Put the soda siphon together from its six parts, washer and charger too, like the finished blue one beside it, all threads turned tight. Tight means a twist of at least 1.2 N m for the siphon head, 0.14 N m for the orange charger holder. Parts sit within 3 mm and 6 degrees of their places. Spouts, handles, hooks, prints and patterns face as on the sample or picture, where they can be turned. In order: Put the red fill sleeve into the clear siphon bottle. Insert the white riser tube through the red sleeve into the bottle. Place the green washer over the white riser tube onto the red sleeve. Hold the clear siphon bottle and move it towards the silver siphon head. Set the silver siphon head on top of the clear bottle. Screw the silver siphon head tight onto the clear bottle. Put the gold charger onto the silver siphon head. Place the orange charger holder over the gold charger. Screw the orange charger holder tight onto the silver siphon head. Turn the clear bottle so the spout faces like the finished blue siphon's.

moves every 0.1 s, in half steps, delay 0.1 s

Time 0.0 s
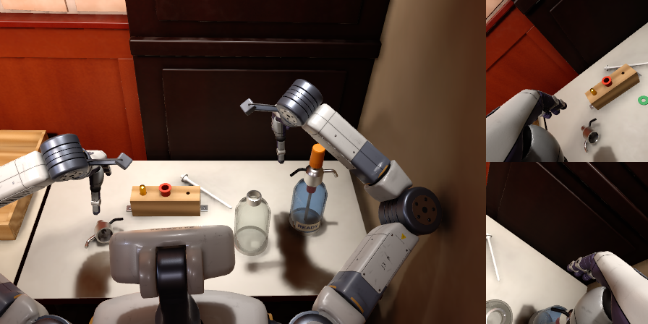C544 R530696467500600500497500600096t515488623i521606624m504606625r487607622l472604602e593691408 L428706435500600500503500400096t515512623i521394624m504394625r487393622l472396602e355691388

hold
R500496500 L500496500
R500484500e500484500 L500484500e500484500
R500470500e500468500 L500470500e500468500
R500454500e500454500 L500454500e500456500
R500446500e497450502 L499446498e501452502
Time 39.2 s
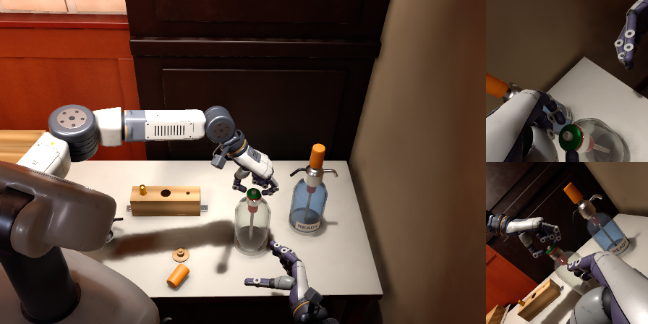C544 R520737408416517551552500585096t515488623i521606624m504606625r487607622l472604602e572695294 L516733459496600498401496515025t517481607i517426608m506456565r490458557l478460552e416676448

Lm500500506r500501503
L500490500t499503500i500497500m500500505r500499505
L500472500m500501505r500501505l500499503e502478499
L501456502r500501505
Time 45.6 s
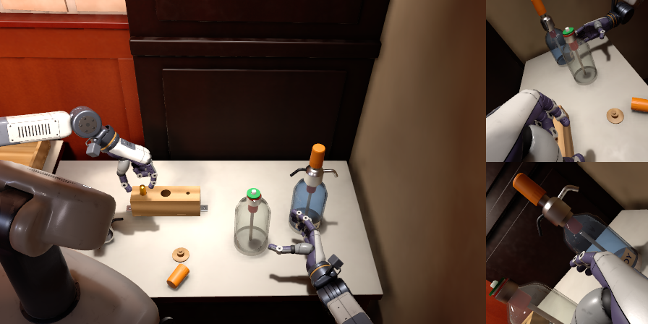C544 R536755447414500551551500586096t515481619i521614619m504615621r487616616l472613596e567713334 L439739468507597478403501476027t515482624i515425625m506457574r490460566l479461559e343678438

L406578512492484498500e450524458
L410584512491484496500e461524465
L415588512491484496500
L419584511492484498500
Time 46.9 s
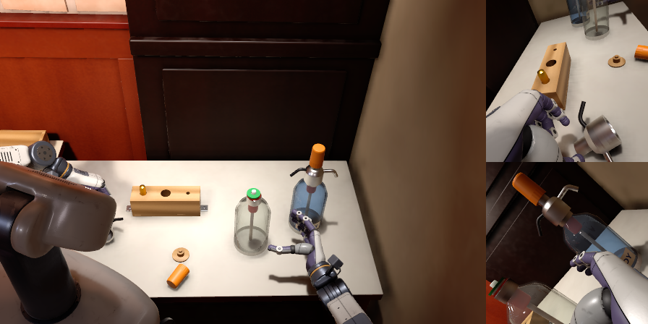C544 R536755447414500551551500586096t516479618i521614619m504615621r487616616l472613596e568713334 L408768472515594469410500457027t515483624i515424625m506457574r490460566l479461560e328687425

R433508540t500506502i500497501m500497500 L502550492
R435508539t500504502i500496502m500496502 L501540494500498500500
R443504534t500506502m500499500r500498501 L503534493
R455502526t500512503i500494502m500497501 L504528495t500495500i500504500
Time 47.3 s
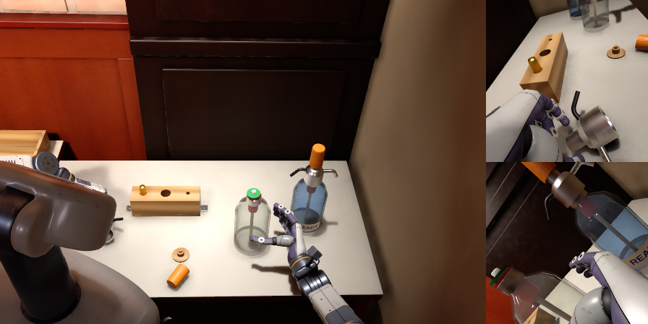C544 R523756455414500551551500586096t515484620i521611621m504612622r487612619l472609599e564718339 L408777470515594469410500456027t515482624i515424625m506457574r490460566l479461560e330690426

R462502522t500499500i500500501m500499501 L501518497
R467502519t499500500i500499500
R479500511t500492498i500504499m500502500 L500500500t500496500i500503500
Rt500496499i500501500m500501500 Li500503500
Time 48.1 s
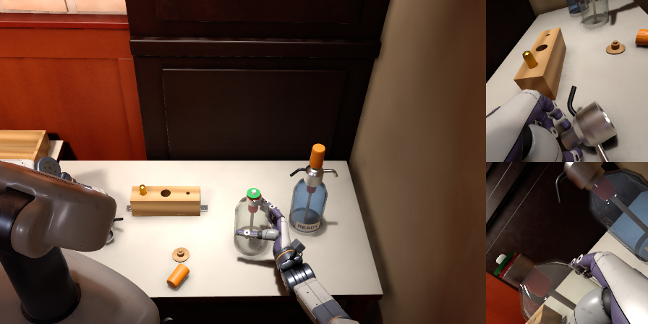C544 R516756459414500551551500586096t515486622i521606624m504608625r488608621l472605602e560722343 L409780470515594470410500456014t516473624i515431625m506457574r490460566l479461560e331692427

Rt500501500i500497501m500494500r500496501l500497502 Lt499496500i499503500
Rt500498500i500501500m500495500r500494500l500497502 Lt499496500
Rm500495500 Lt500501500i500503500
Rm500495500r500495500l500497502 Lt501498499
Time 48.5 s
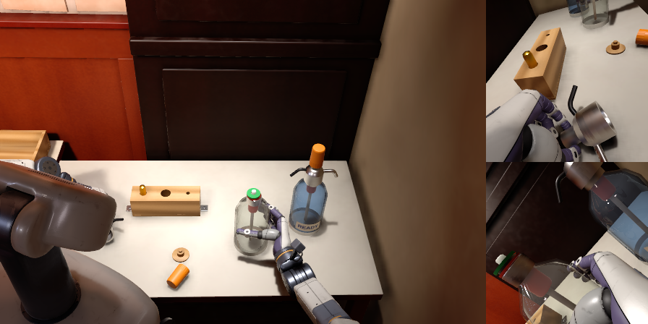C544 R516756459414500551551500586096t515486622i521605624m504602625r488602622l472602604e560722343 L409780470515594470410500456011t515470625i515433625m507457574r490460566l479461560e331692427

Rm500495500r500494500l500496502 Lt501493498i501506499m500500498r500500498l500500498
Rm500495500r500494500 Lt501488497i501509498m500500497r500500497l501500497
Rm500495500r500495500l500501499 Lm500500497
Rt500507502i500498501m500499500r500499500l500502499 Lt501489497i502511497m500500497r500500497l501499497
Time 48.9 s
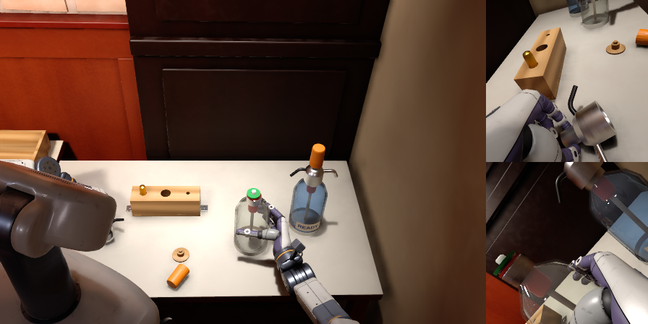C544 R516756459414500551551500586096t515485622i521606624m504597625r488597621l472599605e560722343 L409780470515594470410500456009t515469624i515434625m507457572r490460564l479461558e331692427

Rt500520505i500491503m500496500 Lm500500497r500500497
Rt500532505i500485504m500493500l500505497 Lm500500497l501500498
Rt500533504i499483504m500490500r500496501l500501500 Lm500500497r500500497l500500498
Rr500494501l500502499
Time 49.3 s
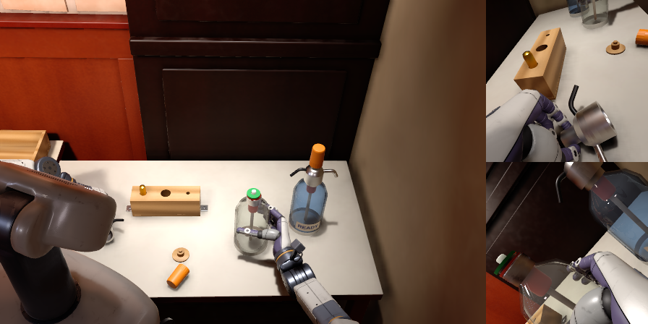C544 R516756459414500551551500586093t515492624i521604625m504597625r488598621l472603603e560722343 L409780470515594470410500456008t515469624i516434625m507457568r490460561l479460555e331692427

Rt500527503m500489500r500492501l500502499 Lm500500497r500499497l500500498
R499500503l500501499
Ri500486503 Lm500500497r500499498l500499498
hold
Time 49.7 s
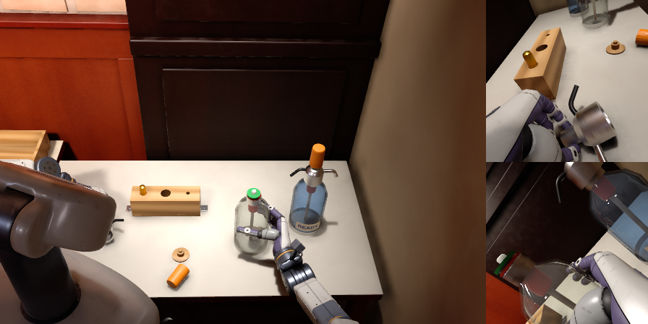C544 R516756459414500551551500586091t515493624i521602625m504596625r487596622l472604602e560722343 L409780470515594470410500456008t515469624i516434625m507457565r490459558l479460552e331692427

Ri500487503r501494501l500502499
Lm500498499r499499499l500499499
hold
R500490500 L500492500
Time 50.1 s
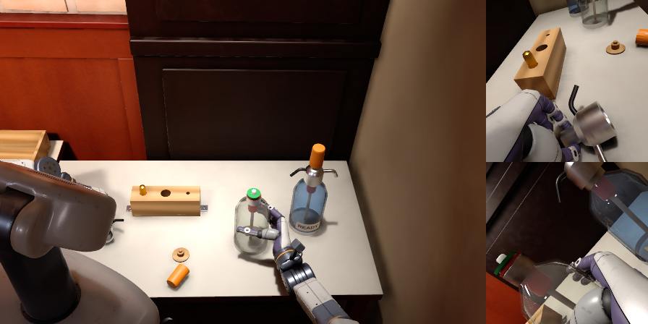C544 R516756459414500551551500586091t515493624i521602625m504596625r488596622l472606601e560722343 L409780470515594470410500456009t515469624i516434625m507456563r490459557l478459551e331692427

R500470500 L500474500r500498499
R494454502 L500456500e487478491
R481446500501496502500 L499444498e486472490
R457460499500492500500t503526503l500499501 L499444498
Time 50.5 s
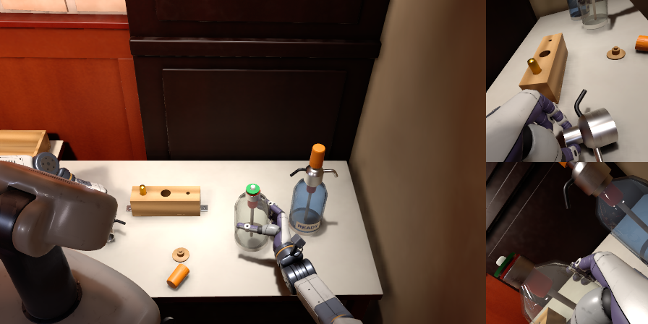C544 R514750459413500550550500587091t513493624i521602625m503596625r487597622l472606601e562720342 L409773470515594470410500456009t515469624i516434625m507455563r490457556l478458551e329688425

R430474502500488500500 L498454501
R408492504500484500500 L500470500
R400498507500482500500t504526503r500494500l500498501
R399498505502482499500
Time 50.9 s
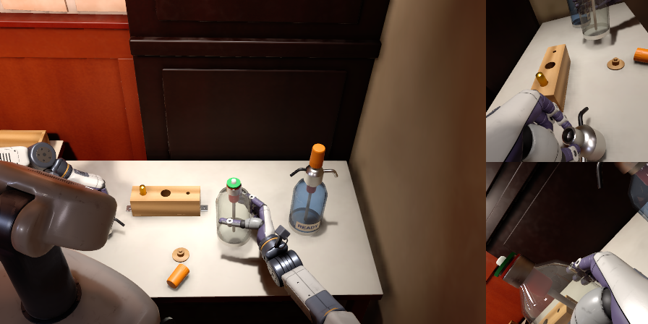C544 R501747460410500543543500590091t513493624i521602625m503596625r487597622l472604602e560720345 L409766470515594470410500456009t515469624i516434625m507455563r490457556l478458551e327686424

R400498502500482500500t504526503l500498501
R402496503500482500500r501494501l500498501
R403496505500482500500
R399498505500482500500l499498501
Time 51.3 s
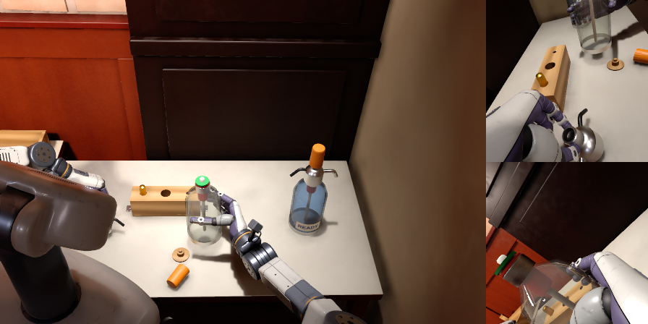C544 R478747461404500530530500596091t515493624i520602625m503595626r487596622l472600605e553723356 L409766470515594470410500456009t515469624i516434625m507455563r490457556l478458551e327686424

R398498503500482500500
R401498504500482500500
R401496504500482500500
R412502504500484500500t500527503m501490500r501494500
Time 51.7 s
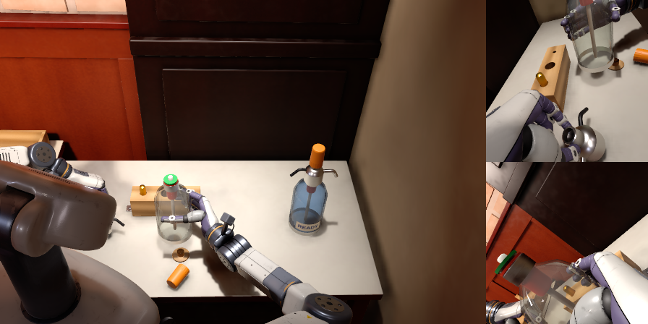C544 R460748461402500519519500598090t516493624i520602625m503595626r487596622l472598605e547724363 L409766470515594470410500456009t515469624i516434625m507455563r490457556l478458551e327686424

R433516502502488499500 Lt503490498i501511497
R461530501501494497500
R483538499
R497534499t499527503r501495500
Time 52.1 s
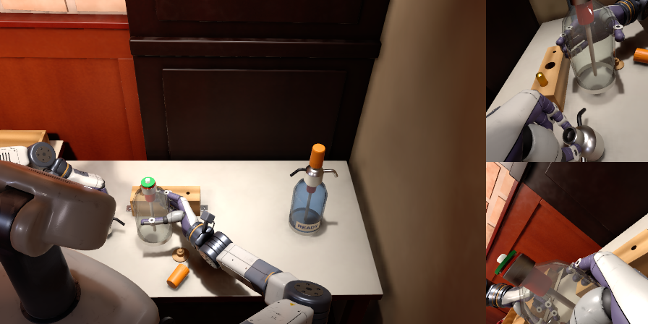C544 R448753462401500512512500599090t516493624i520601626m503595626r487595622l472598605e538725372 L409766470515594470410500456009t517469624i515435625m507455563r490457556l478458551e327686424

R501526497500500500500
R499514498 Lt500490497
R499504498
hold
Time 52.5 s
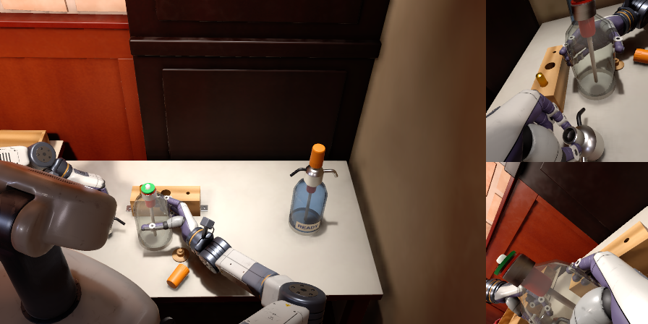C544 R448756462401500512512500599091t515493624i520601626m504595626r487595622l472599605e537726372 L409766470515594470410500456009t516469624i515435625m507455563r490457556l478458551e327686424

hold
hold
L500476500500502500500t501487496i502512496
L504452500502508499500i502513496
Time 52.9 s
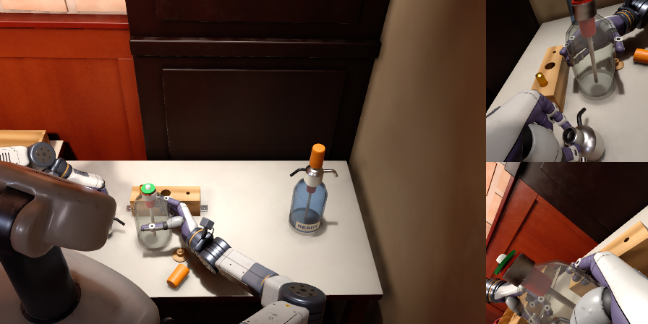C544 R448756461401500511511500599091t516493624i521601626m504595626r488595622l472599605e537726372 L409766470515594470410500456009t516469624i515435625m507455563r490457556l478458551e327686424

Rt498526503r500496501 L513426499506522498500t501486496i502514496
L524410497510540496500
L532398494512554497500
Rr500494500l500501500 L536390494514562496500
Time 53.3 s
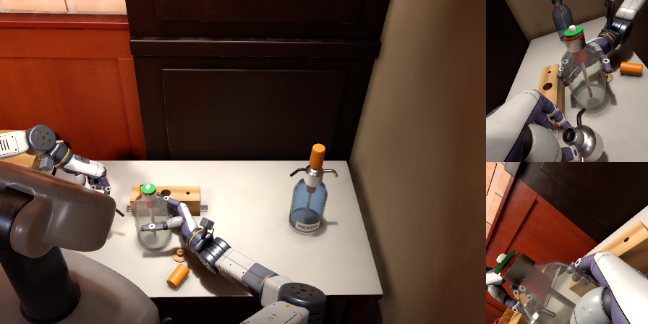C544 R448756461401500511511500599091t516493624i521601626m504595626r487596622l472598605e537726372 L412751469511595472404503474009t516469624i515435625m507455563r490457556l478458551e327684423

R501502502 L538388492517564496500e535476537
Re498494504 L544390491516564495500e544470543
L555396489516566495500
L565404487514566496500
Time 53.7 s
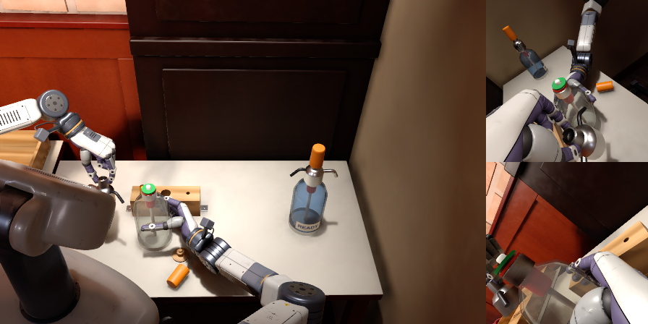C544 R448756461401500512512500599091t515493624i521601626m504595626r487596622l472599605e536725372 L421727467502598481403507524009t516469624i515435625m507455563r490457556l478458551e336678432

L576410485515564498500
L582420483517564496500e588466553
L588440482516564495500e599466551
L591462483514560496500
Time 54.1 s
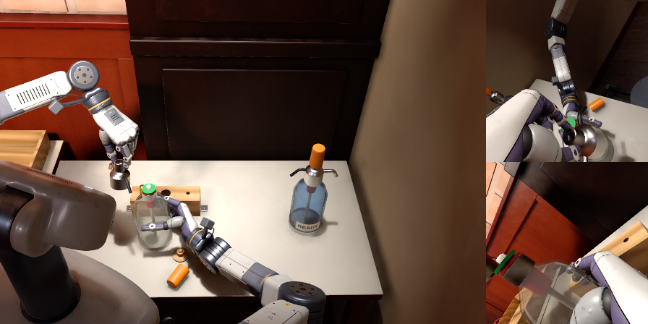C544 R448756461401500512512500599091t515493624i521601626m504595626r487596622l472599605e537726372 L437711464499600493424504565009t516469624i515435625m507455563r490457556l478458551e353672443

L579484486511548498500
Rt498525503i500488503l500501500 L559498488508534497500
L529504493504518500500
L509502499502506499500
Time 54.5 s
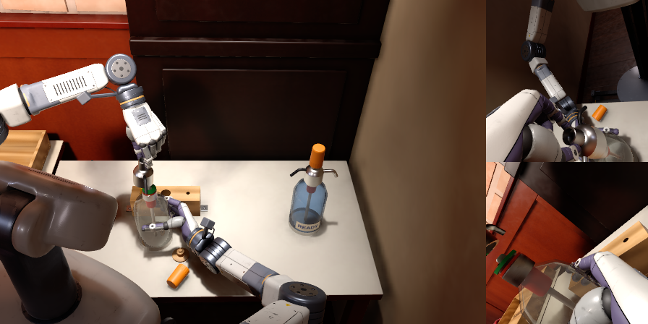C544 R448756461401500512512500599091t515492624i521602625m504595626r487596622l472600605e537726372 L449709462499600499443500582009t516469624i515435625m507455563r490457556l478458551e367671448

Rr501494501l500498501
hold
hold
L500510496507498493500
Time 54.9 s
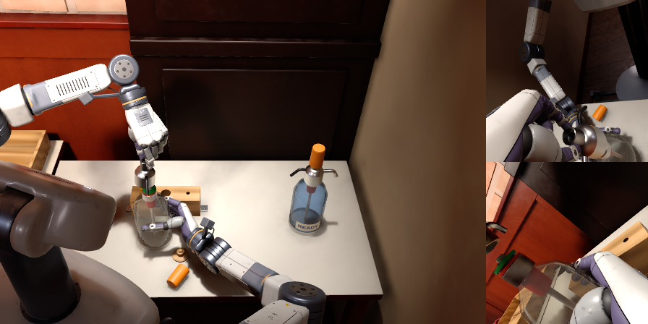C544 R448756461401500512512500599091t515492624i521602625m504595626r488595622l472598605e537726372 L449709462500600499443501582009t516469624i515435625m507455563r490457556l478458551e368671448

L500520493513496487500
L498524494513496487500
L500524496509496492500
L501524497504498495500
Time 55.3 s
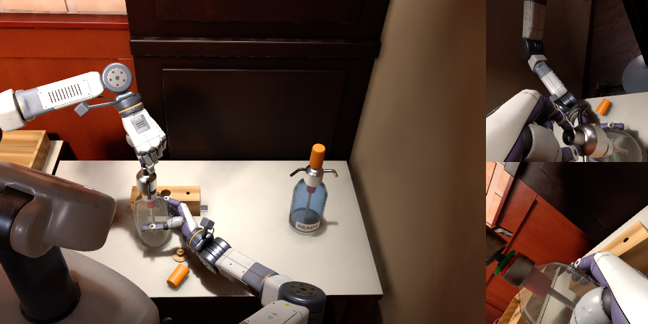C544 R448756461401500512512500599091t515492624i521602626m504595626r488595622l472598605e537726372 L449713461506600506441499581009t516469624i515435625m507455563r490457556l478458551e363673447

L502522499e491502496
L498520501
L499516503
L498516501t500486496
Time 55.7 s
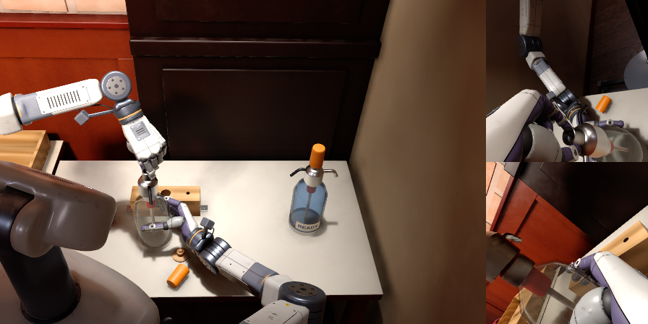C544 R448756461401500512512500599091t515492624i521602626m504595626r488595622l472598605e537726372 L449718461508599507441499581009t516469624i515435625m507455563r490457556l478458551e361674446

L500514500
L500510500
L502508499500504500500
Rt498525503m500491500r500495500l500498501 L502506499500522500500
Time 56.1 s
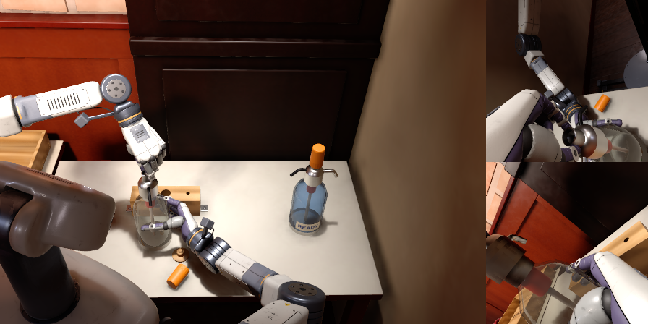C544 R448756461401500512512499599091t515492624i521602626m504595626r488595622l472598606e537726372 L449719461508599508441499581009t515470625i515436625m507455563r490457556l478458551e361675446

L503506498501542502500
L503506498501554502500
L503506498498552501500
L501506497498536501500e531500508
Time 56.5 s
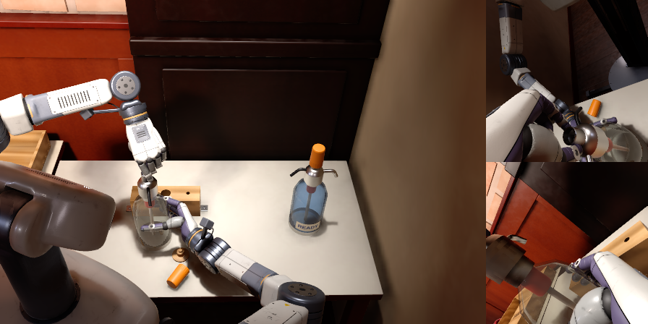C544 R448756461401500512512499599091t515492624i522602626m504595626r488595622l472598606e536726372 L449719461510599506465498594009t517470625i515437624m507455563r490457556l478458551e366676448

Lt499484495i502510497
hold
hold
hold
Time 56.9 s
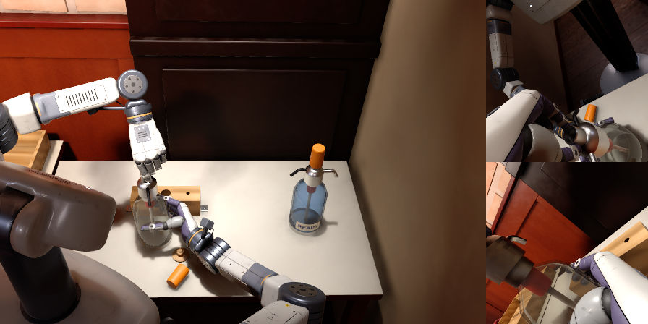C544 R448756461401500512512499599091t515492624i522601626m504595626r488595622l472598606e537726372 L450719461510599504475498597008t517469625i515438624m507455563r490457556l478458551e370675449

Rt499525503i498489502r500494501 Lt499492498i501505499
L499506498t500501500i500501500
L499506498t500502500i500498500
Rt500525504r500496500 Lt500504500i500496500
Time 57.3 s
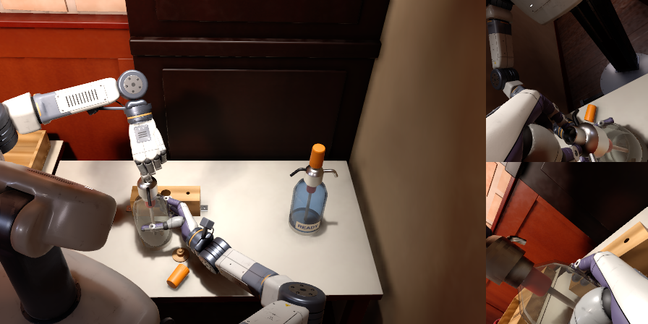C544 R448756462401500512512499599092t515492624i521602625m504594626r488595623l472598606e537726372 L450719461510599504475498597010t516471625i515437625m507455563r490457556l478458551e370675449

Lt500509499i500491500m500500502r500501502l500501501
Lt500509500i500492501m500502507r500504503l501503503
Lt499506500m500502507r500501505l501502505
Lt499501500m500501507r500501503
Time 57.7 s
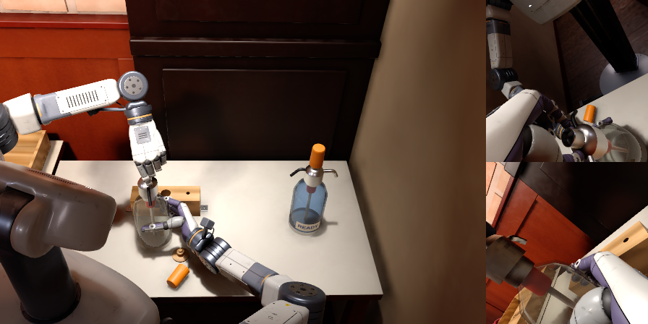C544 R448756461401500512512500599093t515490624i521602625m504594626r488595623l472597606e537726372 L450720461510599504475498597023t516480624i515428625m507456567r490459558l478461553e370676449

L500494500m499500505r500499505
L498480501r500501505l500499503
L498470501m500500502r500501505
L498468501r500500502l500500502
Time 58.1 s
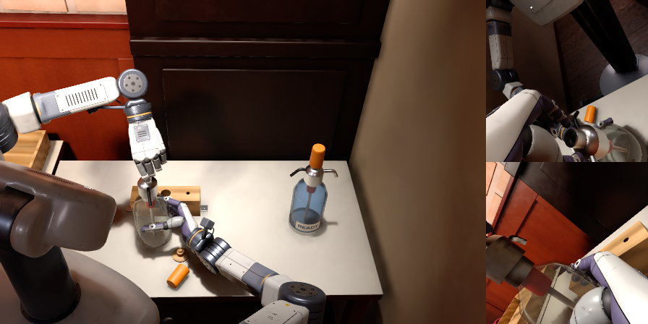C544 R448756461401500511511500599093t515490623i521602625m504594626r488595623l472597606e537726372 L449717461510599504475498597023t515480624i515427625m506457573r490460565l478460558e370675449

L500478500m500500501r500500501l500500501
L500488500
L500498500l501500501
hold
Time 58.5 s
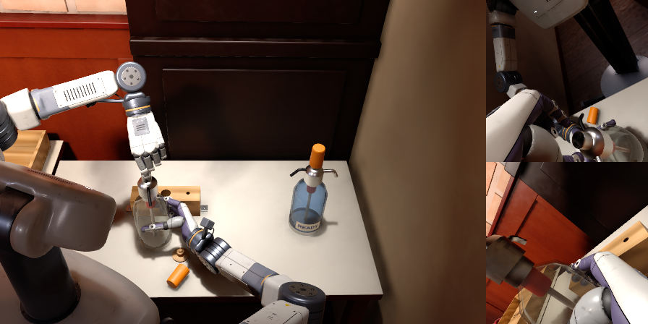C544 R448756461401500512512500599093t515490623i521602625m504594626r488595623l472597606e537726372 L449713460510599504475498597023t515480624i515427625m506457574r490460566l479460559e370673449

hold
Ll500501501
hold
L499502503
hold
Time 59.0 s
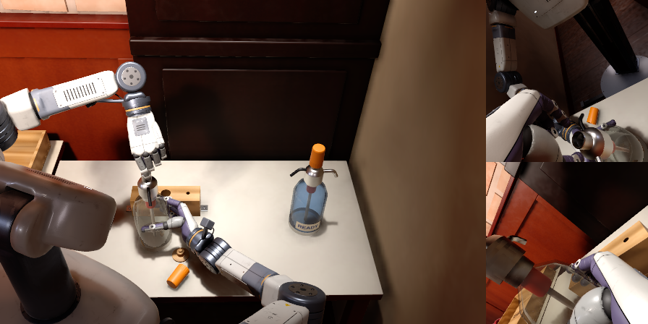C544 R448756461401500512512500599093t515490623i521602625m504594626r488595623l472597606e537726372 L449713460510599504475498597023t515480624i515427625m506457574r490460566l479461560e370673449

hold
hold
Rt500526504i500489503m500493500r500496500l499500500 Lt500501500i500498500m500500501
Lt500507502i501491502m500499510
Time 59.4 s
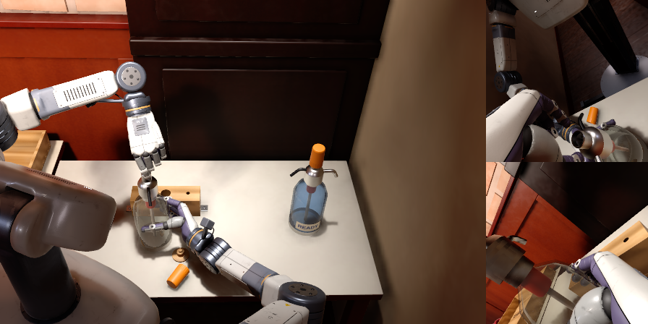C544 R448756461401500512512500599093t515490623i521602625m504594626r488595623l472597606e537726372 L449714461510599504475498597023t515480624i515427625m506457574r490460566l479461560e370674449

Lt499519501i501479501m499487534
Lt500526500i504473500m497456548
Lt500524497i507478497m500442539
Lt500516497i506487498m501449517
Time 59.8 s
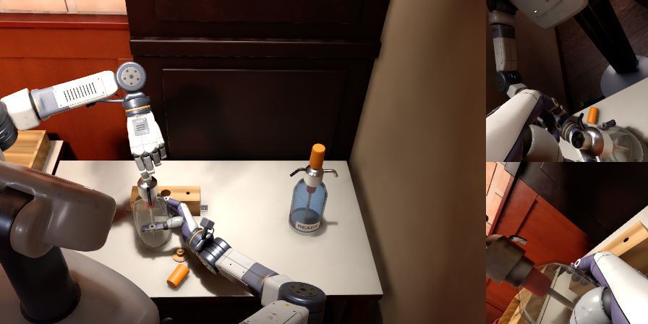C544 R448757461401500512512499599092t516491624i521601626m504594627r488595622l472597606e537726372 L449714461510599504475498597056t515497626i517407627m505445608r490460566l479461560e370674449

Lt500507498i504494499m502476501
Lm501491499
hold
L512504500485500502500
